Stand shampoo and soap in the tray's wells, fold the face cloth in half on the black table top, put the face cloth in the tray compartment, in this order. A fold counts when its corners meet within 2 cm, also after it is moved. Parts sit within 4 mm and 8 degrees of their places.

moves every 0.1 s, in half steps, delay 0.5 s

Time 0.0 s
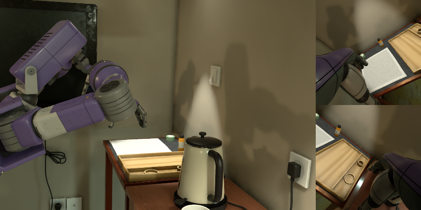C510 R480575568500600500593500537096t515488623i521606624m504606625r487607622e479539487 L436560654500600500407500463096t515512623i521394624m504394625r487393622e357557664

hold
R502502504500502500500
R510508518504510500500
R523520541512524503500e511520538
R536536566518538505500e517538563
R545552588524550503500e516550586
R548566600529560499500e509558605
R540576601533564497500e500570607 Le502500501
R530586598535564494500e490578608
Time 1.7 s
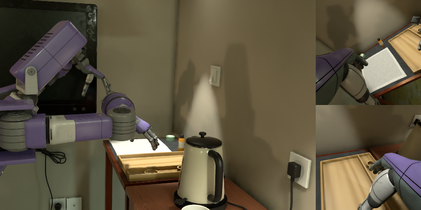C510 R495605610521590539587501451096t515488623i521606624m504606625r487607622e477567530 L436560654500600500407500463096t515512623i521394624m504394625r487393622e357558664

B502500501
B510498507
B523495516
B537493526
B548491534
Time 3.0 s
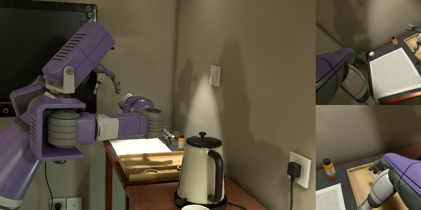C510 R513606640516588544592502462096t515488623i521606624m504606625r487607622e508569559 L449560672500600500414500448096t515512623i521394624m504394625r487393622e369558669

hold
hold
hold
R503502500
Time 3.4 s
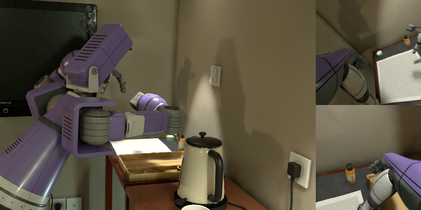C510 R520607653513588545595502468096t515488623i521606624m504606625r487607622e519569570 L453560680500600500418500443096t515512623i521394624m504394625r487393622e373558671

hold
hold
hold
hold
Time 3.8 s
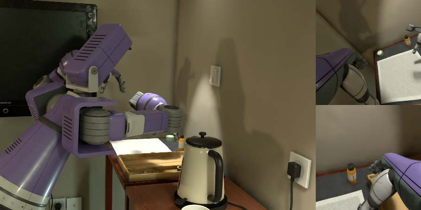C510 R519606652513588546595502469096t515488623i521606624m504606625r487607622e520569571 L452560680500600500418500443096t515512623i521394624m504394625r487393622e373558671

R500490500e496518501 L500492500e504496502
R500476500e490530501 L499478499e507488504
R500464500e484524501 L499464499e510478504
R499454501501500499500e479514504 L500454500e517474506
R499450501e479506504 L500450500501500499500e518472507
R500456500e480498502 L500456500e514472503
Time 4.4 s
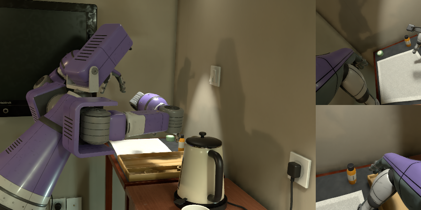C510 R519606652513588545595502469096t515488623i521606624m504606625r487607622e520571571 L452560680500600500418500443096t515512623i521394624m504394625r487393622e374557671

R500462500e482492501 L500460500e510470502
R500460500e482486501 L500460500e510468502
R500462500e482486501 L500460500e507468502
R500460500e480486502 L500462500e507468502
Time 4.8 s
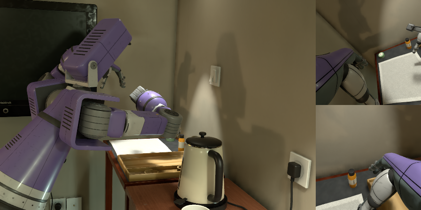C510 R519597653513588546595502469096t515488623i521606624m504606625r487607622e516574572 L452551680500600500418500443096t515512623i521394624m504394625r487393622e377552673

R500462500e480486502 L500464500e508470500
R500462500e477486502 L500462500e510470502
R500464500e473488504 L500462500e510470502
R500464500e467490504 L500462500e511468500
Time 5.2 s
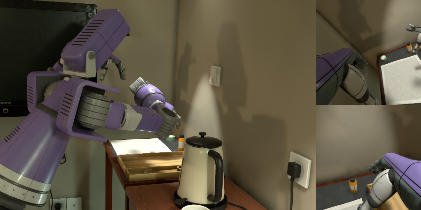C510 R519588652513588546595502469096t515488623i521606624m504606625r487607622e512571572 L452542680501600501418501443096t515512623i521394624m504394625r487393622e379545673

R500474500e463494502 L501472501499500501500e503470497
R499488501500500500500e463506502 L501486501e501482499
R500500500e472514505 L501498501e506498500
Re487512504
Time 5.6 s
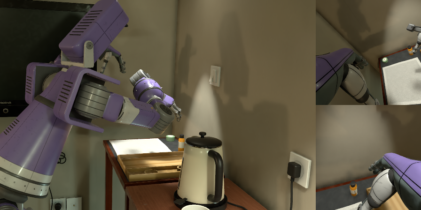C510 R519579652513588546595502469096t515488623i521606624m504606625r487607622e507568573 L452533680501600501418501443096t515512623i521394624m504394625r487393622e381539673

hold
R499498501500500500500
hold
R500500500t500505501i500495501m500495500r500495500 L506504503t500495501i500505501m500505500r500505500
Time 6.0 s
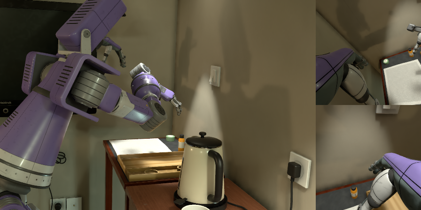C510 R519575652513588546595502469096t515488623i521606624m504606625r487607622e500569573 L452528680500600500418500442096t515512623i521394624m504394625r487393622e382535673

R503502500t500510501i500490501m500489500r500489500 L517516506t500490501i500510501m500511500r500511500e496494498
R506506500t500511501i500488501m500488500r500488500e511494495 L531532512503500500500t500489501i500512501m500512500r500512500e494498500
R507510502t500513500i500488500m500488500r500488500e516492493 L543548519t500487500i500512500m500512500r500512500
R508512503t500512500i500489500m500488500r500488500e513494493 L558562522504502502500t500497500i500501500m500501500r500506500
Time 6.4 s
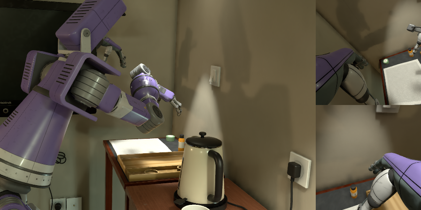C510 R519575653513588546595502469096t515488623i521606624m504606625r487607622e499569574 L452529680500600500418500443096t515512623i521394624m504394625r487393622e382535673

R511516503t500512500i500489500m500488500r500488500e510498493 L563566525506502500500t500486501i500507501m500504500r500506500
R514520503t500506500i500489500m500488500r500489500e511496492 L565568527506500500500t500496500i500503500m500504500r500503500
R514522503t500509500i500496500m500499500r500495500e516494490 L566570528506500500500i500503500r500503500
R517524503501502501500t500501500m500499500r500499500e517492489 L567570527506502500500i500501499m500504500
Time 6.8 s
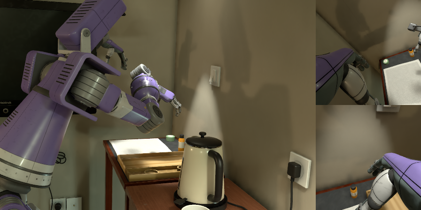C510 R520576653513588546595502468081t515498624i521594626m504595625r488595622e501569573 L457534682500600501418501442081t515502624i521406626m504405625r488405622e382536673

R518528505t500504500i500498500m500498500r500498500e517492489 L567572527506502500500t500491500i500503500m500503500
R520528506t500507499i500494499e517490489 L566572528t500501500i500500499m500501500
R518530505501500499500t501521497i500486498m500493499e516490490 L565570527504500499500t500502500i500501500
R520530503501502499500t500502500i500499500m500499500e516488490 L567572527507500499500i500499500
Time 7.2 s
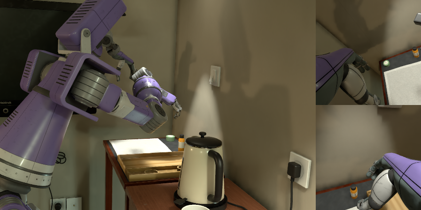C510 R522580653513588546595502468055t515511624i521580626m504581625r488581622e503568571 L471548688499600504418502443065t515491625i521413626m504411625r488411622e389542674

R520528503t500495501i500504501e513488493 L566568528507502499500
R518530505501500501500e511490495 L567572527506502500500
R520528506e511488495 L566570528506500500500
R520528503t500498500e509490497 L566568528507500499500
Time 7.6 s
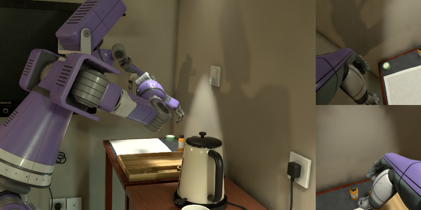C510 R526586654513588546595503468045t515517624i521576625m504579625r488579622e507566569 L485564694499600507417503444061t515489625i521414625m504413625r488412622e399549674

R516526502500502500500e506492497 L566570528
R514522503e503496500 L566572528504502499500
R513518505e499502499 L567572527506502500500
R508516503501500501500e497504500 L565566527507500499500
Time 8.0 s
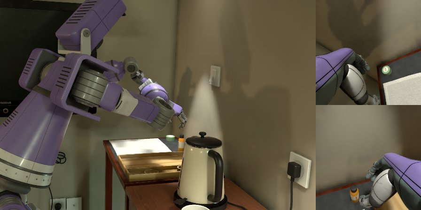C510 R531593655514587547594503467046t515517624i521577626m504578625r488579622e510563568 L499579700498599511417505445065t515493625i521413625m504413625r488412622e410555672

R507512502 L562560527507500499500
R507510502 L550554521
R504506502 L536536515
R501504501 L521520510
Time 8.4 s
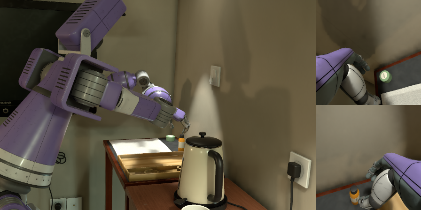C510 R534598656514587547594503466047t515516624i521578626m504578625r488579622e510563568 L514595706498599514416506446065t515493625i521413625m504413625r488412622e424560667

L510506504
R500500500 L501500501503500500500
hold
hold
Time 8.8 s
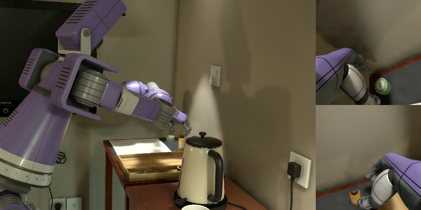C510 R536601657514587547594504466047t515516624i521578626m504578625r488579622e510563568 L526608711498598518416508447065t515493625i521413625m504413625r488412622e438561660

R503512506e498494504 L500512503
R504526513501500499500e495490513 L500524506499500499500
R505536520e488490520 L501536507
R508542523e480492525 L500542508
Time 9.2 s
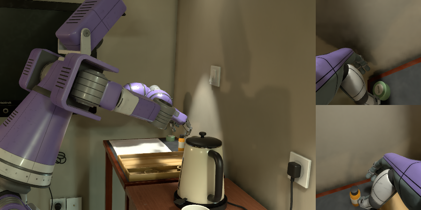C510 R536601657514587547594504466047t515516624i521578626m504578625r488579622e510563568 L527609712498598519416508447065t515493625i521413625m504413625r488412622e440561659

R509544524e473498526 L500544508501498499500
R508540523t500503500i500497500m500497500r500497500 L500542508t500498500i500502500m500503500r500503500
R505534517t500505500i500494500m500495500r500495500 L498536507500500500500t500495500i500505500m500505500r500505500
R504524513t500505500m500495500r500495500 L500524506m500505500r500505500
